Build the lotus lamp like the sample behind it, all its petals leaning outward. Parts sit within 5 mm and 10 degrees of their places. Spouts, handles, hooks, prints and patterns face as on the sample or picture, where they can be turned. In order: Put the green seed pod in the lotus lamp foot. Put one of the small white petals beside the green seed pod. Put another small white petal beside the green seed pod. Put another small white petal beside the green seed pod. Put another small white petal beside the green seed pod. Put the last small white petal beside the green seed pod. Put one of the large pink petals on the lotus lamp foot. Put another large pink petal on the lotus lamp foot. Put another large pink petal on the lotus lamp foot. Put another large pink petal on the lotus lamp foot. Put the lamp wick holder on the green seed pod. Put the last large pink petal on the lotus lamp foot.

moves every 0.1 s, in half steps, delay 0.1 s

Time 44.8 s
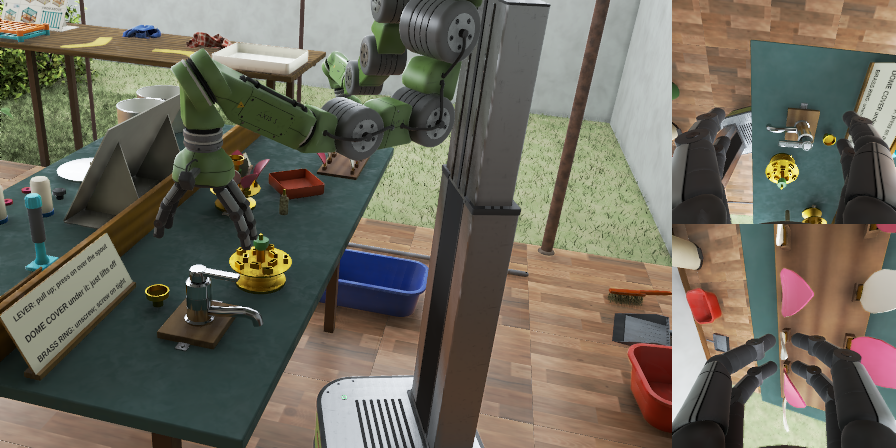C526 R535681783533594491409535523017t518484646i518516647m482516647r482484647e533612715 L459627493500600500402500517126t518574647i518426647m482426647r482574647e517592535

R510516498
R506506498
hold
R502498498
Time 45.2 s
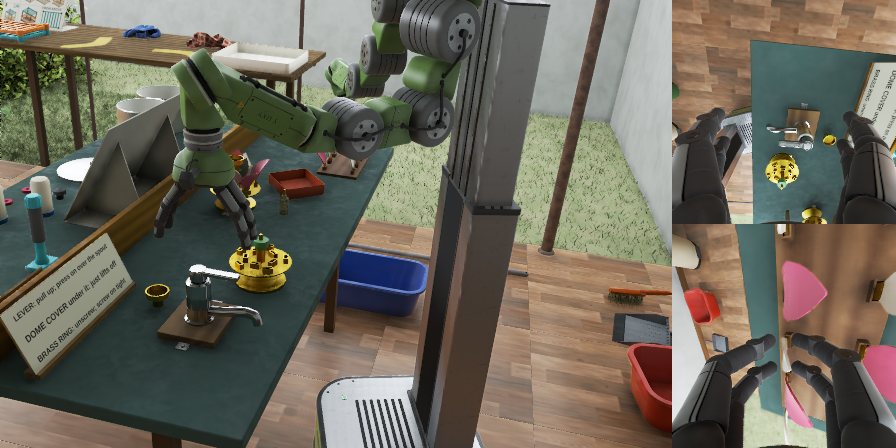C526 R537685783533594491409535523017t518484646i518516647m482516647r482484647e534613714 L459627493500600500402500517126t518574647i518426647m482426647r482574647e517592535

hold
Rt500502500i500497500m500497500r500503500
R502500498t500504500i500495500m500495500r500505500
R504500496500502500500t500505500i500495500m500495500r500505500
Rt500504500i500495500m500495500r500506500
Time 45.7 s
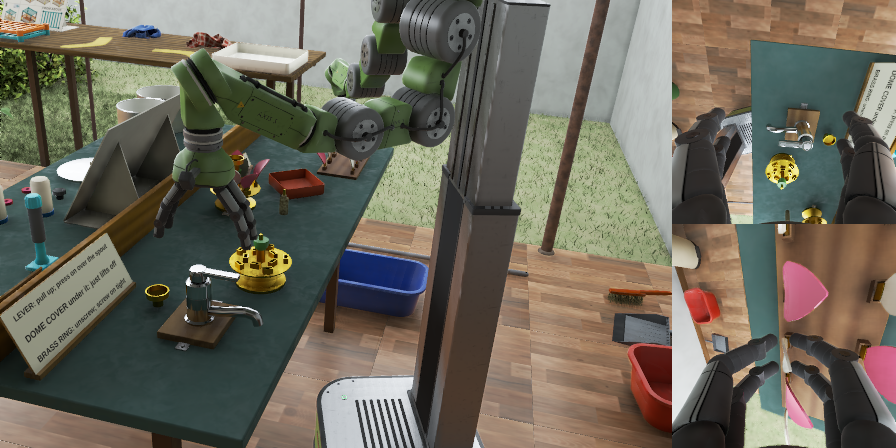C526 R537685783533594492409534523011t518487646i518513647m482513647r482487647e534613714 L459627493500600500402500517126t518574647i518426647m482426647r482574647e517592535

Rt500504500i500495500m500494500r500506500
Rt500504500i500495500m500494500r500506500
Rt500504500i500494500m500494500r500505500
R502488498m500499499r500501499
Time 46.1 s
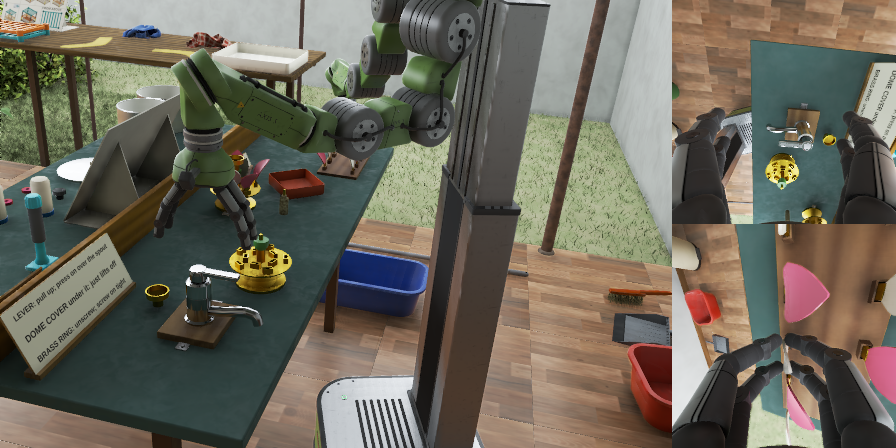C526 R538685783533594491409535524001t518491647i518508647m482508647r482492648e534613714 L459627493500600500402500517126t518574647i518426647m482426647r482574647e517592535

R500474498t500507497i500489495m500488494r500513494
R496450498500498500500t500514492i500479487m500477487r500523487
R488428494500496502500t500520489i500472482m500470482r500530482
R477418477498490502500t500519489
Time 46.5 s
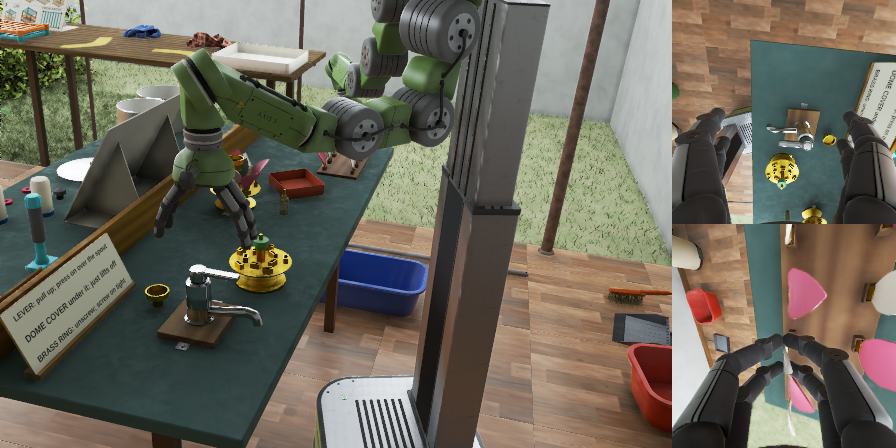C526 R537678782533594492409534523000t518493646i518506646m482507647r482493647e534613713 L459627493500600500402500517126t518574647i518426647m482426647r482574647e517592535

R463418461494484504500t500518490
R447428445492478506500i500474484m500472483
R436438433490472508500
R428454422488466508500
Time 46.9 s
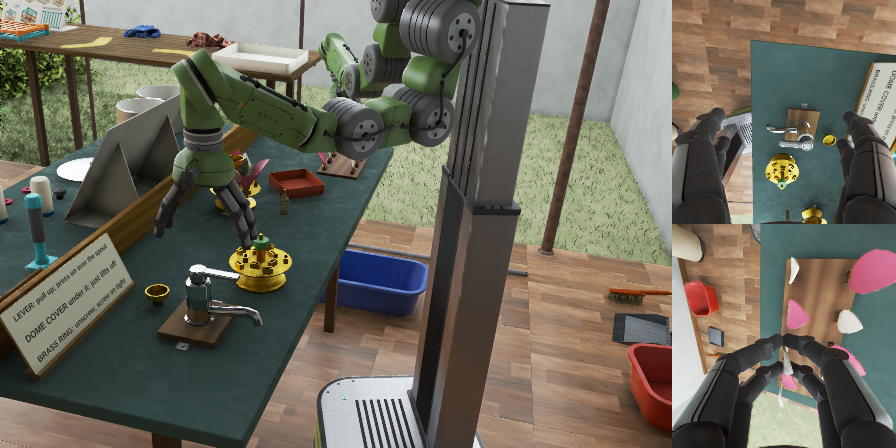C526 R528663774531595493406531510000t518493646i518506646m482506646r482494646e532611707 L459627493500600500402500517126t518574647i518426647m482426647r482574647e517592535

R424466418488464508500
R422478414490464508500
R422484412490462508500
R422490412490462508500
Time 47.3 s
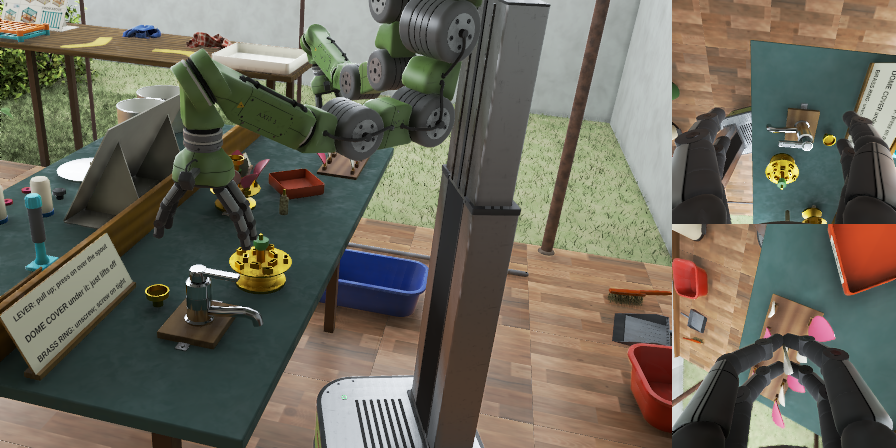C526 R511656758527596495405526484000t518493646i518506646m482506646r482494646e530610696 L459627493500600500402500517126t518574647i518426647m482426647r482574647e517592535

R422492412490462508500
R422494410492462508500
R426496410492462506500
R428496406492462506500
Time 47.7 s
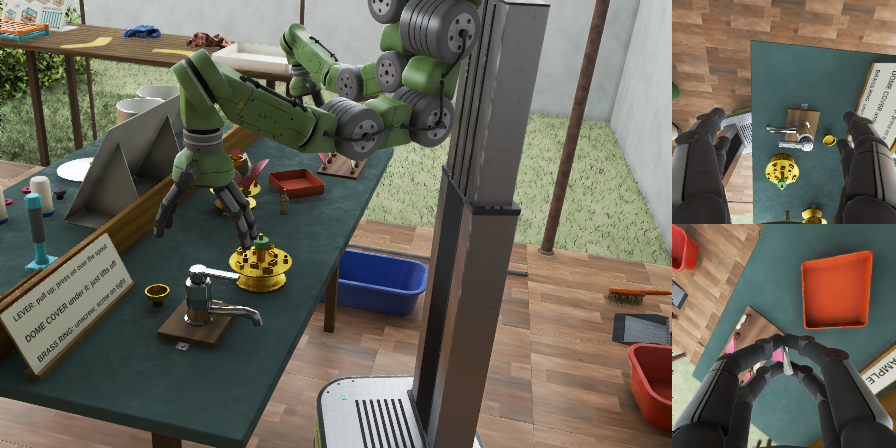C526 R495655741523597497412520458000t518493646i518506646m482506646r482494646e528608685 L459627493500600500402500517126t518574647i518426647m482426647r482574647e517592535

R432496404494460504500
R434496402494460504500
R438496401494460504500
R442494401496462504500
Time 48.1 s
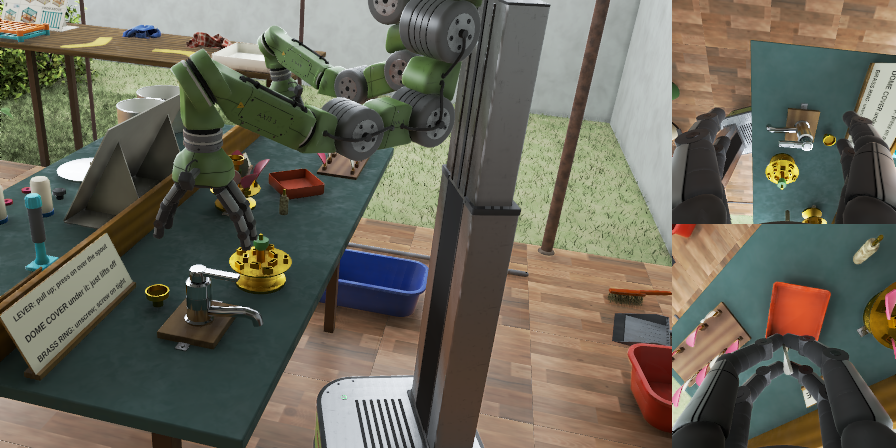C526 R480654722522598500426516435000t518493646i518506646m482506646r482494646e527608677 L459627493500600500402500517126t518574647i518426647m482426647r482574647e517592535

R444496397496462502500
R448496397496462502500
R452496393496460502500
R456494391496460502500
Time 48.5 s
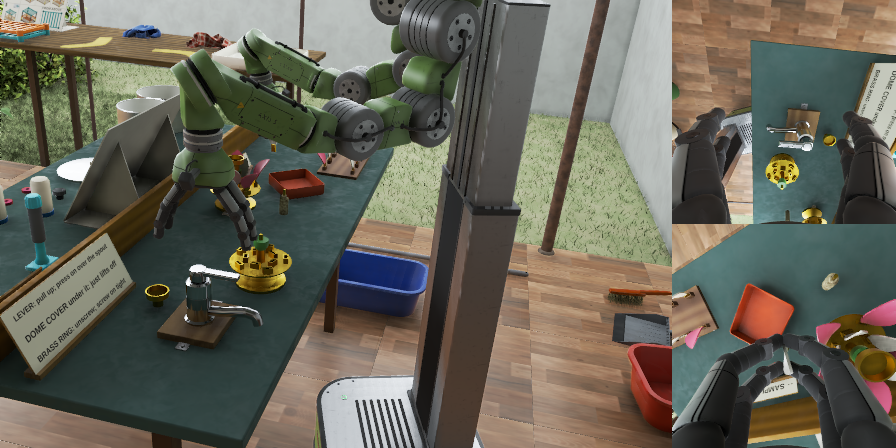C526 R468653701520598504447514417000t518493646i518506646m482506646r482494646e526607671 L459627493500600500402500517126t518574647i518426647m482426647r482574647e517592535

R460494391496462502500
R464494389496462500500
R470494389496462500500
R475494387496462502500
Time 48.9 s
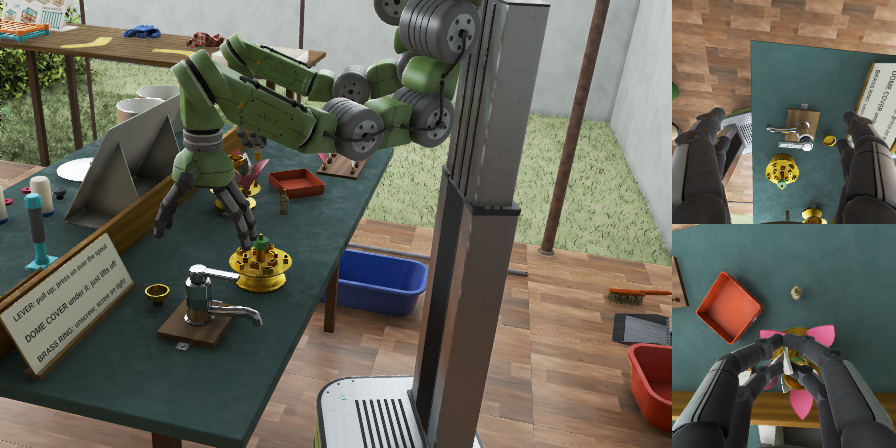C526 R459652678519598508472513405000t518493646i518506646m482506646r482494646e523606665 L459627493500600500402500517126t518574647i518426647m482426647r482574647e517592535

R481496386496462502500
R487496386498462504500
R493494386498460504500
R501496386498460504500
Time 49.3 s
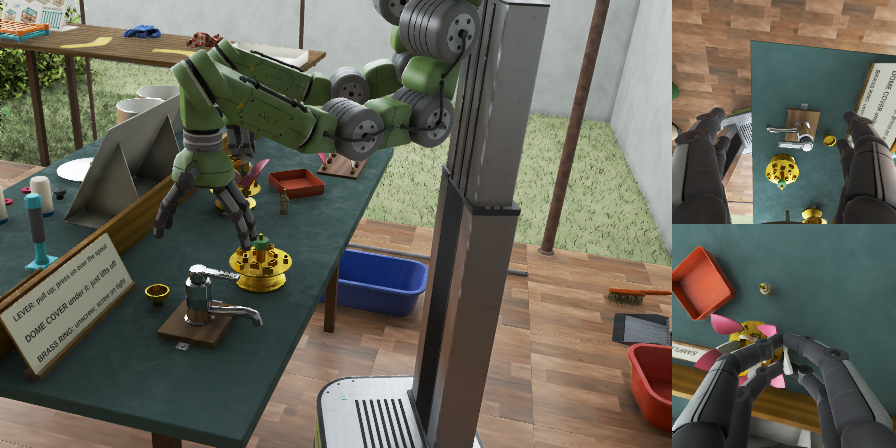C526 R454651655514598512498512401000t518493646i518506646m482506646r482494646e520606659 L459627493500600500402500517126t518574647i518426647m482426647r482574647e517592535

R509498388496460504500
R516498390496462506500
R522498392498462506500
R530498393498460508500
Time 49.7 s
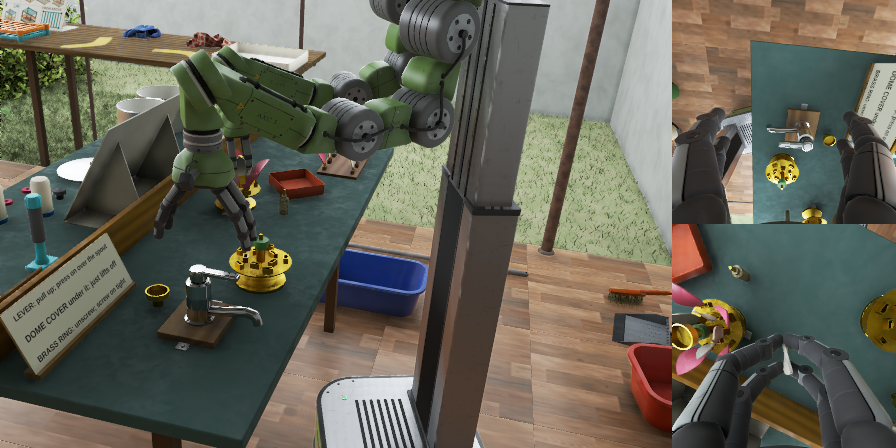C526 R455651631508599514526511404000t518493646i518506646m482506646r482494646e520607652 L459627493500600500402500517126t518574647i518426647m482426647r482574647e517592535

R538500395498460508500
R546502397500462508500
R554502399500462508500
R558502401500462510500
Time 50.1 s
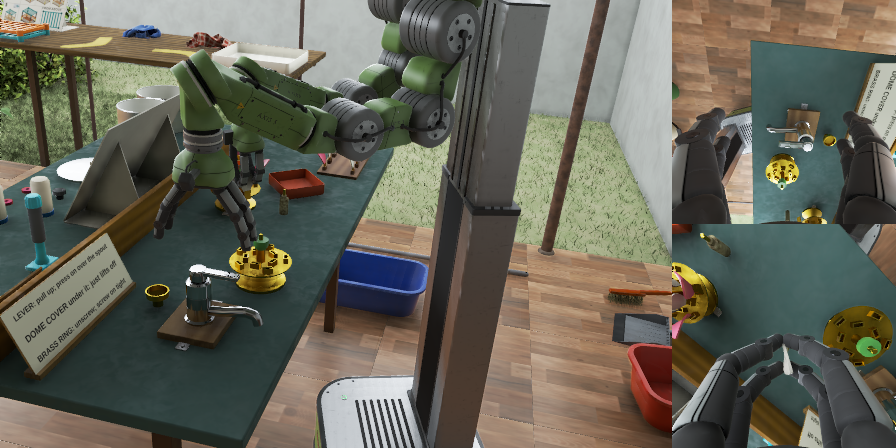C526 R462651609498599516551514415000t518493646i518506646m482506646r482494646e523610645 L459627493500600500402500517126t518574647i518426647m482426647r482574647e517592535

R560506401502462510500
R560514403504464512500
R560522405504464512500
R554532413502466510500
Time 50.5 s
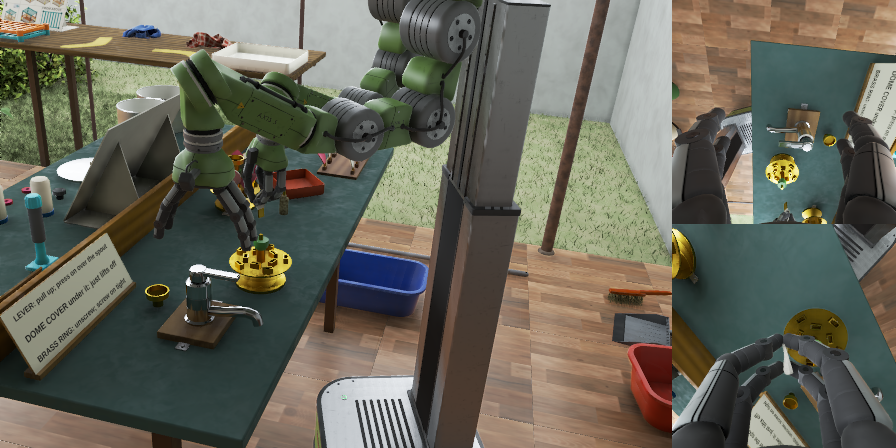C526 R474654588486598517570522432000t518493646i518506646m482506646r482494646e527612638 L459627493500600500402500517126t518574647i518426647m482426647r482574647e517592535

R546540425502472508500
R531550449502480506500
R517552470500486506500
R506542490
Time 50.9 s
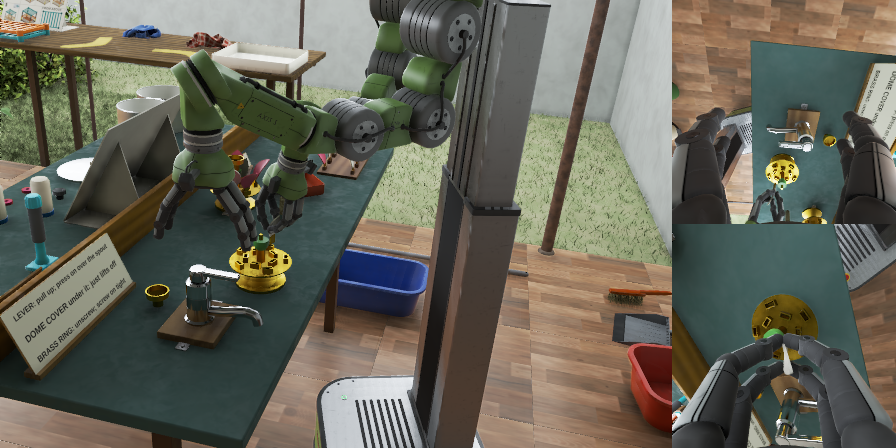C526 R481662574478596516580527446000t518493646i518506646m482506646r482494646e530616631 L459627493500600500402500517126t518574647i518426647m482426647r482574647e517592535

R502530500
R498520504500500500500
R498514504
R500508504
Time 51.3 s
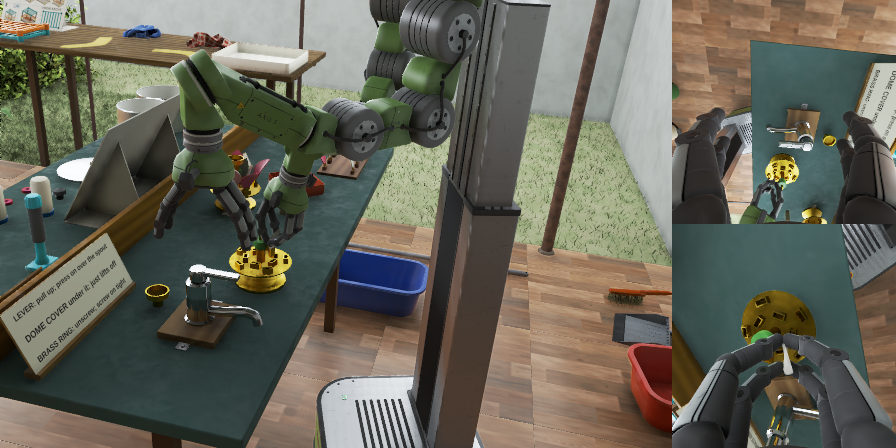C526 R481669573477596516581528448000t518493646i518506646m482506646r482494646e531619631 L459627493500600500402500517126t518574647i518426647m482426647r482574647e517592535

R502502502
Re502460506
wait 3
R502498504
R502498506
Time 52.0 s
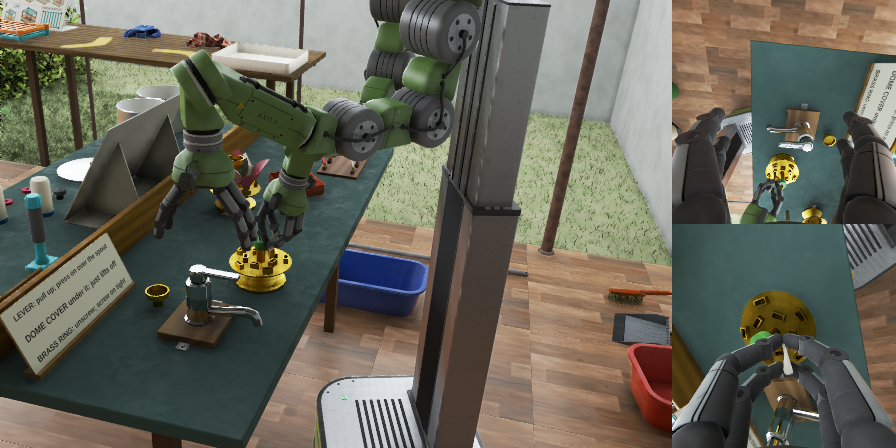C526 R481669573477596516580528448000t518493646i518506646m482506646r482494646e531619632 L459627493500600500402500517126t518574647i518426647m482426647r482574647e517592535

hold
hold
hold
R502500502498500498500
R502504502496502496500
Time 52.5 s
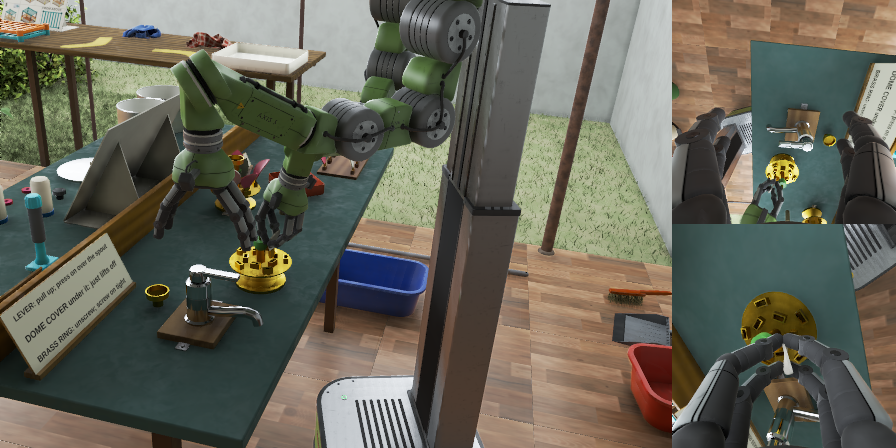C526 R481669574477596516581528448000t518493646i518506646m482506646r482494646e531620632 L459627493500600500402500517126t518574647i518426647m482426647r482574647e517592535

R502508504
R502508504
R502508502498500500500
R502508502
